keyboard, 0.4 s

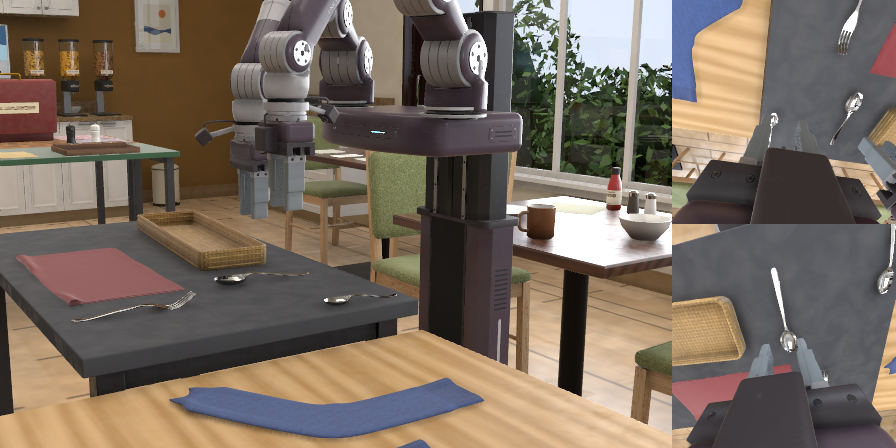R -146 240 1442, -1 100 1, 52 1 -86, 36. L -77 195 1259, 0 100 0, -53 0 85, 36. Base. Camera 372, 0 18 98, 100 0 0

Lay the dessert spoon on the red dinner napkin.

R> f39 L> f39 s1
